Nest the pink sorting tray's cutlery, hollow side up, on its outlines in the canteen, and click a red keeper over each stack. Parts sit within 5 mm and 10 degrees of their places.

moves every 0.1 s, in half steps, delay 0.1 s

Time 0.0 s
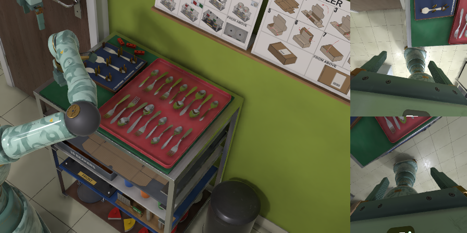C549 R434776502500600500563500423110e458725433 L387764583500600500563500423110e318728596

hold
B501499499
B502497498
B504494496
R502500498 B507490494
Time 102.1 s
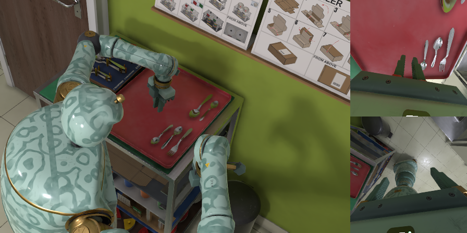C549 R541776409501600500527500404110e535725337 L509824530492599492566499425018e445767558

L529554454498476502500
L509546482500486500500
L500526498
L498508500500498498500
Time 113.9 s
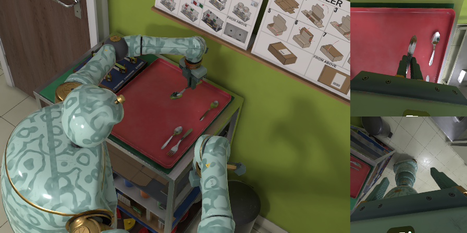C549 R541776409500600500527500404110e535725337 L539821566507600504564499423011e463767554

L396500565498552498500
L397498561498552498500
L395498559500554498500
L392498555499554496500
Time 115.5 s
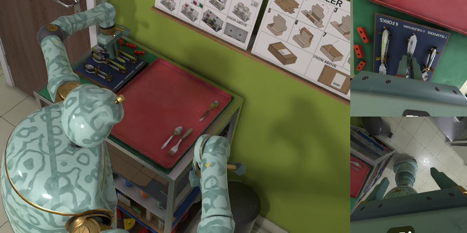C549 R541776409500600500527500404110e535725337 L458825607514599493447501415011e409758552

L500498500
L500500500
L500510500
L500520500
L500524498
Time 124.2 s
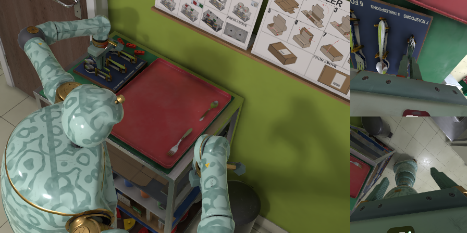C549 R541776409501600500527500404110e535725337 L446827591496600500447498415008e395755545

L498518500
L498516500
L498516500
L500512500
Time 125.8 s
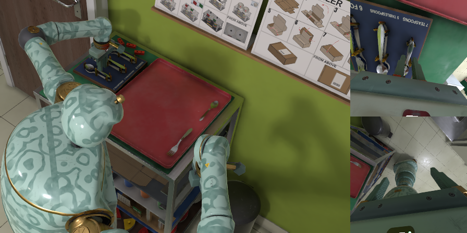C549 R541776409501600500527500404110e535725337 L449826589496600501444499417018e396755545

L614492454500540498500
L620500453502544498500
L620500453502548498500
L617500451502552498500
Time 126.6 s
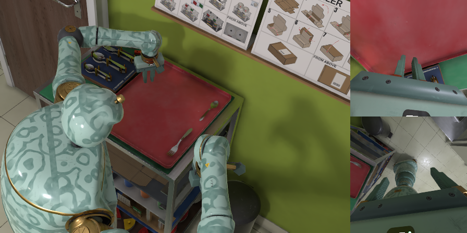C549 R541776409501600500527500404110e535725337 L500823569501600505404502474018e428762558

L617498451504554499500e609512497
L617498451506552499500
L618498453506550497500
L615502452504548499500
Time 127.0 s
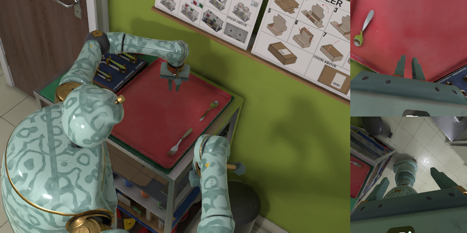C549 R541776409501600500527500404110e535725337 L526823559503600508401502516018e452766557

L613508452504544499500
L602530458506538499500
L582550468506532499500
L548554482504522499500
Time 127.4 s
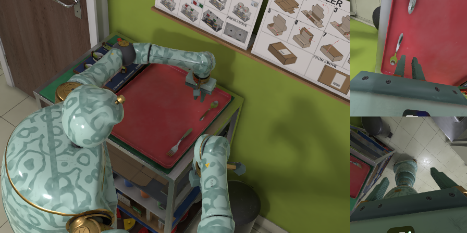C549 R541776409501600500527500404110e535725337 L551826548506599510412501548018e476770549

L517546495502512500500
L502526502
hold
L498500500500500498500
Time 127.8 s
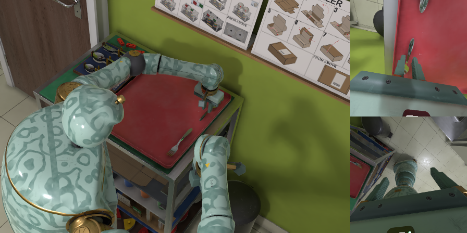C549 R541776409501600500527500404110e535725337 L558835546507599511418499558018e482775544

hold
hold
hold
hold
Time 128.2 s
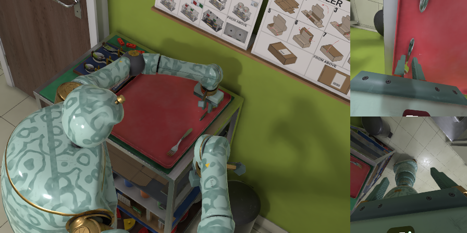C549 R541776409500600500527500404110e535725337 L558835546508599510418500558018e482775544

hold
L498498500
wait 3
L500510500
L500520500
L500522500
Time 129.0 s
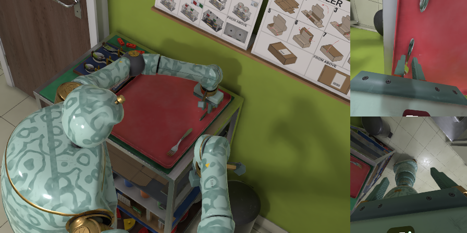C549 R541776409500600500527500404110e535725337 L558837546508599510418500558018e482776544

L500520500
L498514500
L498508500
hold
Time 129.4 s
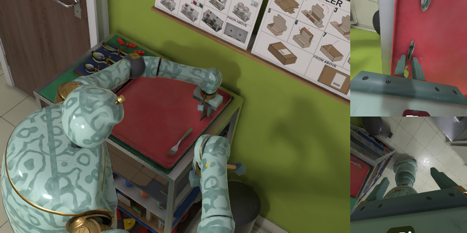C549 R541776409500600500527500404110e535725337 L558841546508599510418500558018e482778543

L500502500500500500488
hold
hold
hold
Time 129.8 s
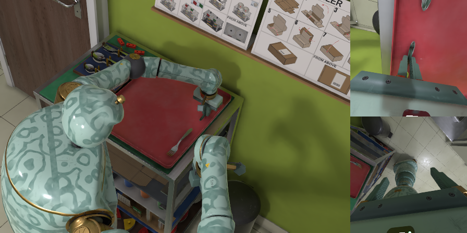C549 R541776409500600500527500404110e535725337 L558841546507599510418500558008e482778543

L498494498
L498476498500500500497
L496452501500498500500
L481426507498488500500
L456414518498476498500
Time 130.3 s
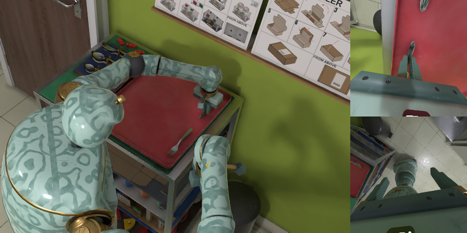C549 R541776409500600500527500404110e535725337 L558836546508599510418500557008e482776544

L424432531496466499500
L396462542494460501500
L381484549494456501500
L379496550496452501500
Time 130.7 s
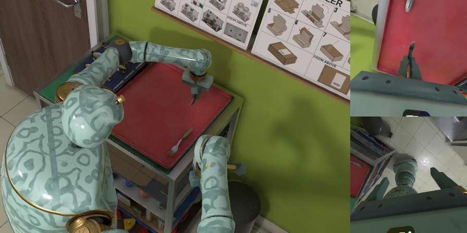C549 R541776409500600500527500404110e535725337 L542822552506599509407502536008e467769553

L377500550494448501500
L377500550494446501500
L376500548494444501500
L376500548494442503500
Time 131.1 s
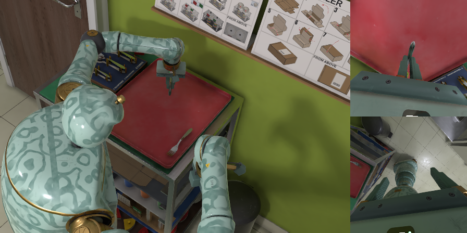C549 R541776409500600500527500404110e535726337 L516822563504600507400504499008e442765558

L376498548496444503500
L377498550496444503500
L377500550497444505500
L378500548497448505500e416484472
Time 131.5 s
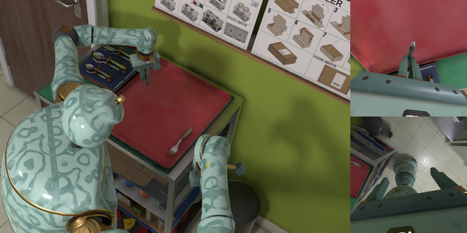C549 R541776409500600500527500404110e535725337 L489822574500600504410502457008e419760556

L378498548498452502500
L382498547498456502500
L386504544499462504500
L395508541501468504500e455494473
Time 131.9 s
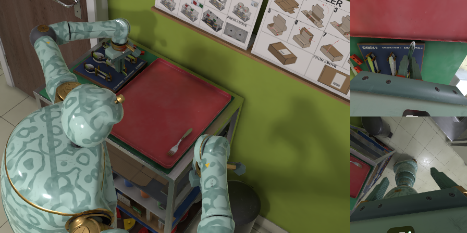C549 R541776409500600500527500404110e535725337 L463822584497600501432499426008e402756549

L424514529500478502500
L454520518500486502500
L481514507
hold
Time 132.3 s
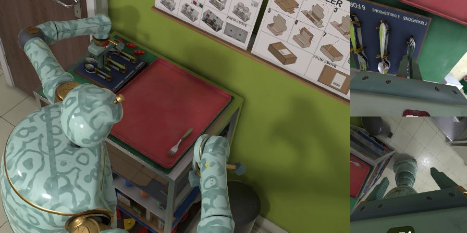C549 R541776409501600500527500404110e535725337 L446825591496600500447498415008e395755545

L500498500
hold
L500502500
L502512498
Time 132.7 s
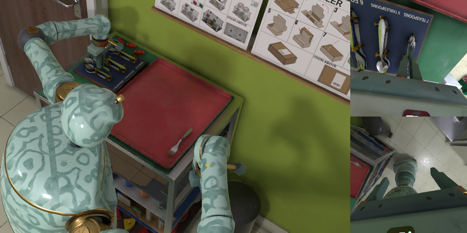C549 R541776409500600500527500404110e535725337 L445826591495600500447498415008e395755545

L502520498
L502526498
L500528500
L500520500
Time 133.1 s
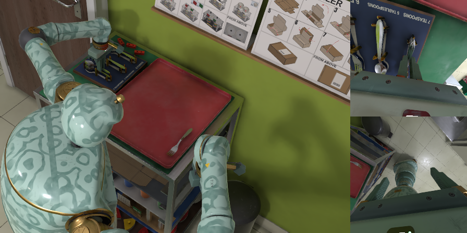C549 R541776409501600500527500404110e535725337 L446830591495600500447498415008e396756545

L500510500
L500504498
L500502498500498498512
hold
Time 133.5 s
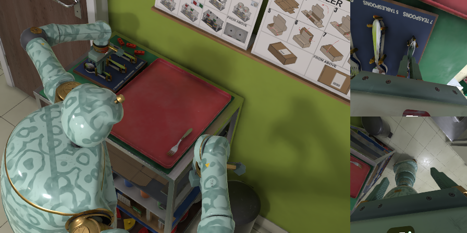C549 R541776409501600500527500404110e535725337 L446833591495600500447498415008e396756546

L500500500500500500500
L500500500
L500496500
L500476498
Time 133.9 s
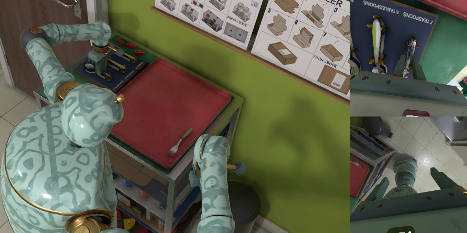C549 R541776409500600500527500404110e535725337 L446834591496600500448498415020e396756546

L505458493500496500500
L531454470500486500500e500490498
L562458447498476500500e514494508
L581474429498468502500e532494519
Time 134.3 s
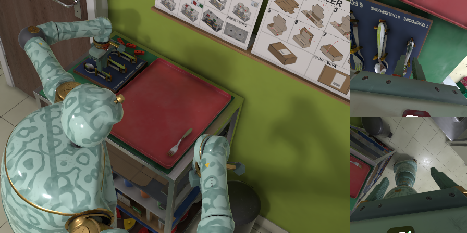C549 R541776409501600500527500404110e535725337 L449826588496600500452498412020e395755545

L592492421498462502500e543498525
L593500417496458503500e554506529
L595500416496454503500
L595500416497450505500
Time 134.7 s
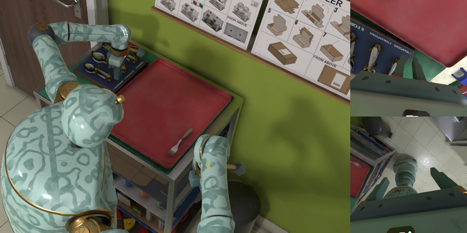C549 R541776409501600500527500404110e535725337 L468823571494600497478496403020e404754550

L595500415497448505500
L593500415497448505500
L593502415497446505500
L593502417499446506500
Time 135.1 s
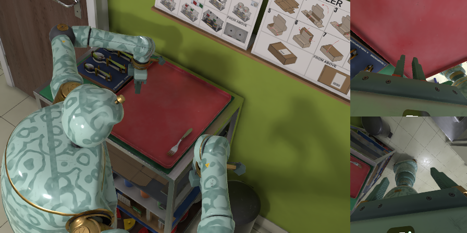C549 R541776409501600500527500404110e535725337 L488823553492599492516493402020e421760556

L593500417499448506500e603532507
L593498417499448506500e607526498
L593498417499450508500e610522489
L593502415499454506500
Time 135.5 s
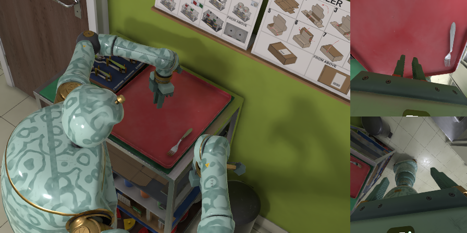C549 R541776409501600500527500404110e535725337 L512823532490599487558495418020e451769557

L589506417499458506500
L579526427499462506500
L565546442501468504500
L539552465500478502500
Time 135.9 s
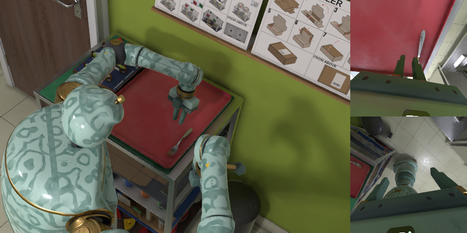C549 R541776409501600500527500404110e535725337 L529825517488598484578499437020e468772552

L514544485498488500500
L502526498500494500500
hold
hold
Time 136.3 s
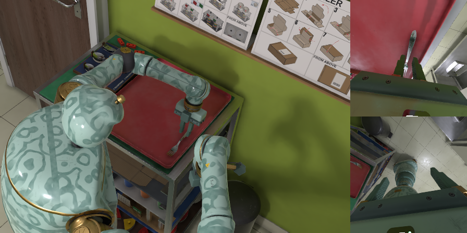C549 R541776409501600500527500404110e535725337 L534834512488598482584500446020e474776549

hold
L499508504498500500500
L499518504496500501500
L498522502
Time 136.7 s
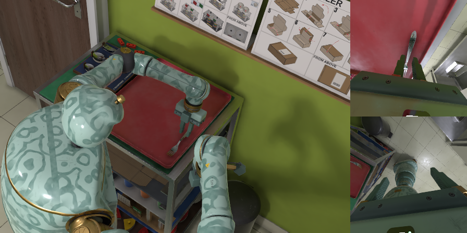C549 R541776409500600500527500404110e535725337 L534835512488598482584500446020e474777549

L500520500
L500516500
L498510500
L498504500
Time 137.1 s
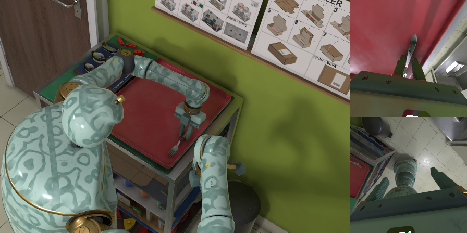C549 R541776409500600500527500404110e535725337 L535840513488597481584500446020e474779548

L500500500500500500487
hold
hold
hold
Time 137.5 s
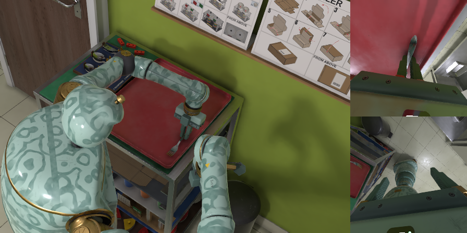C549 R541776409500600500527500404110e535725337 L535840513488597481584500446010e474779548

L498496500
L498478500500500498496
L498454502500502498500
L490428514500510498500
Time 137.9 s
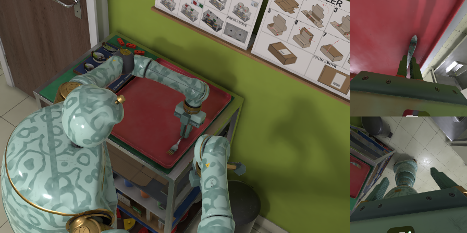C549 R541776409500600500527500404110e535725337 L534837513489597481584499446010e473778549

L481414530502520498500
L462430563501526496500
L445456591501532496500
L437478604501538494500
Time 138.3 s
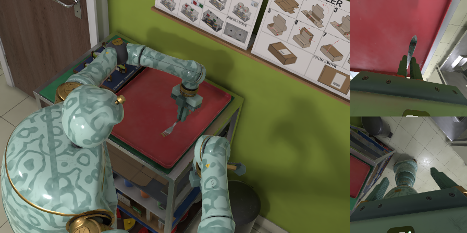C549 R541776409500600500527500404110e535725337 L528822523489598483575497433010e467770553

L434494609501542494500
L434500609503544495500
L434500609503544495500
L434500609503546495500
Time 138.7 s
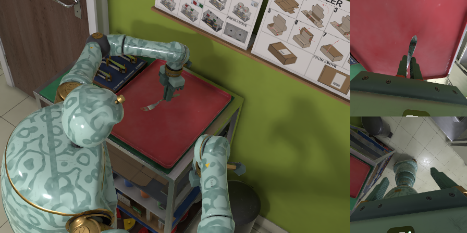C549 R541776409500600500527500404110e535725337 L514820547490599488549495413010e450768557

L433500607503548495500
L433500607505550495500
L433500607506548497500
L433500607504548497500
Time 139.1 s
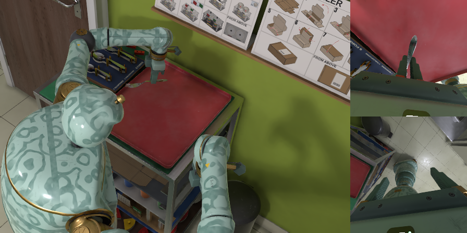C549 R541776409500600500527500404110e535725337 L500821571491599495514496401010e436765558

L435500607504548497500
L433498605504546499500
L428500602504546499500
L426500600504542499500
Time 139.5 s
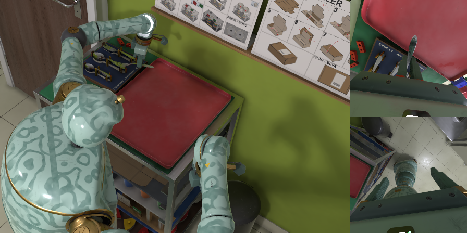C549 R541776409500600500527500404110e535725337 L485821594491600500479498402010e428763558

L430500599504538501500
L442504599504532501500
L458510595504526501500
L473518568504518501500
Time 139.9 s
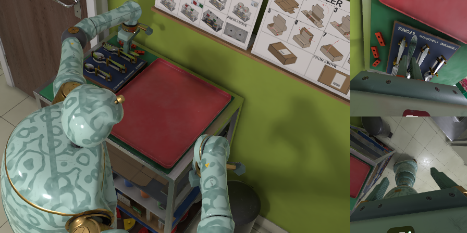C549 R541776409501600500527500404110e535725337 L471822617492600504453500412010e428763558

L482522538502510500500
L491514516502504500500
L499504504
hold
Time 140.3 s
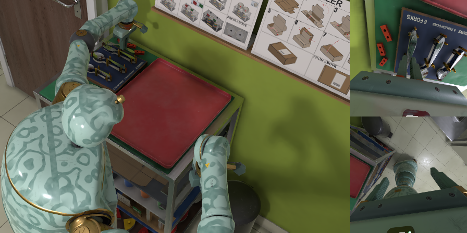C549 R541776409501600500527500404110e535725337 L467825624492599507447501415010e435766558

hold
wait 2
L502500500
hold
hold
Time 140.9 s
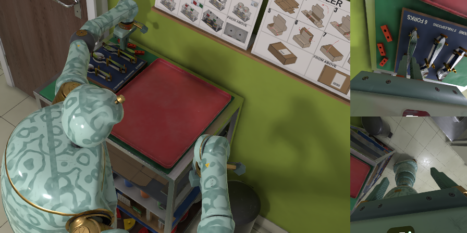C549 R541776409501600500527500404110e535725337 L467825625492599507447501415010e436767558

hold
L499510496500502502500
L499522496
L500528498
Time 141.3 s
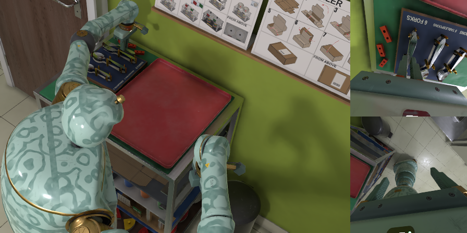C549 R541776409501600500527500404110e535725337 L468827624491599507447501415010e436767558

L500528498
L500520498
L500510500
L500504500
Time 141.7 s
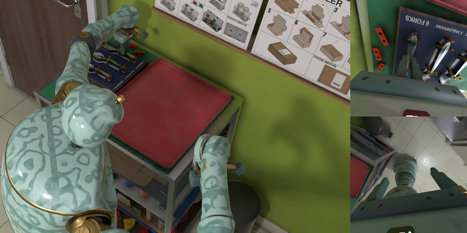C549 R541776409500600500527500404110e535725337 L468832624491599507447501415010e436769558

L500502498500500500510
L498500498500500500509
L498500500
hold
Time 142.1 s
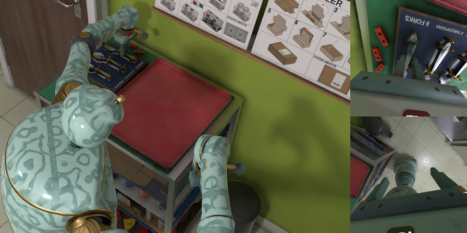C549 R541776409500600500527500404110e535725337 L468833624491599507447501415019e436769558

hold
L500486500
L500472500
L500462500
L500458498
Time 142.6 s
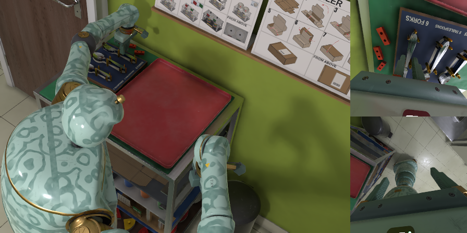C549 R541776409500600500527500404110e535725337 L468830624491599507447501415019e436768558

L500456498
L500456500
L498462500
L500470498
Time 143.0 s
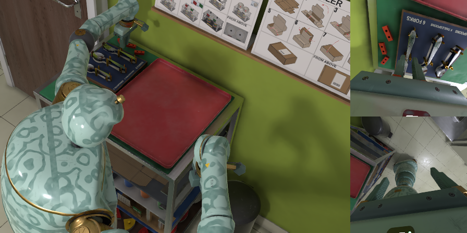C549 R541776409501600500527500404110e535725337 L468820624491599507447501415019e435765558

L500482498
L500494500
hold
hold
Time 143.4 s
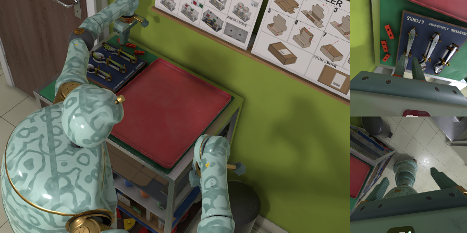C549 R541776409501600500527500404110e535725337 L468816624491599507447501415019e435765558

hold
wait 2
L498500498
hold
hold
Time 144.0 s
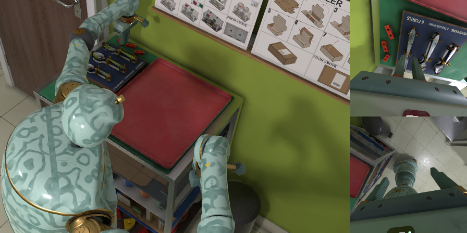C549 R541776409500600500527500404110e535725337 L468816624491599507447501415019e435765558

L500498500
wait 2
L500498498 B499501500
L501498496
L501500496 B498502499
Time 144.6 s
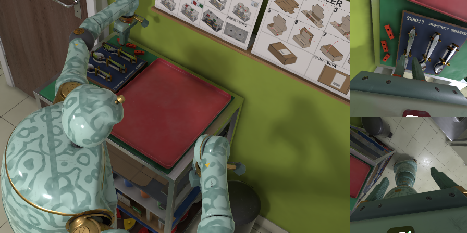C549 R541776409500600500527500404110e535725337 L468816624491599507447501415019e435764558

L503500495 B498503499
L505500495 B497504499
L505500495 B496505499
L507498493 B495506499
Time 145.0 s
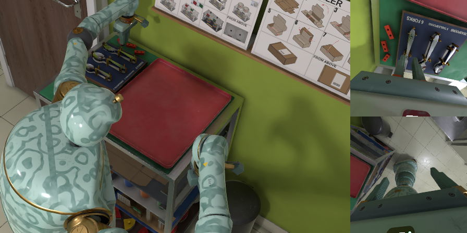C549 R540776410500600500527500404110e534725338 L468816624491599507447501415019e433764559

L507498491 B495506499
L508500488 B495506498
L510500488 B495507498
L510498488500498500500 B494508498
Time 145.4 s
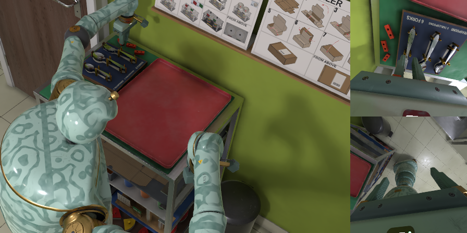C549 R537776412501600500526500404110e531725339 L468816624491599507446501416019e430764561

L510498488 B493509498
L510498488 B492510497
L512500486 B492510497
L514500485500498500500 B492510498
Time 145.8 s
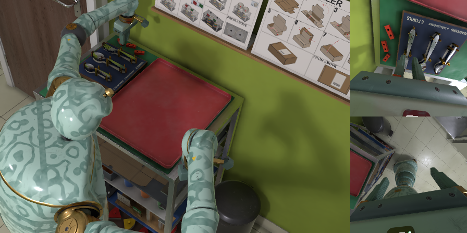C549 R533776414500600500526500403110e526725342 L468816624491599507446501416019e426764564

L514498485 B492511498
L515498483 B491511497
L515500483 B490511497
L515498481500498500500 B490512497
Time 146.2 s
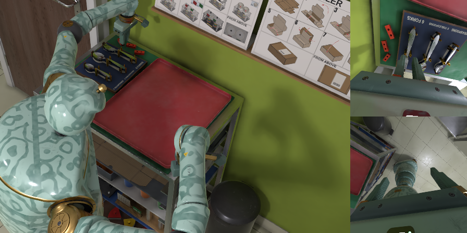C549 R528776417500600500525500403110e521725344 L468816624491599507446501416019e422764568

L515498481 B491513497
L517500483 B490513497
L517500483 B490513497
L515498481500498498500 B490513497
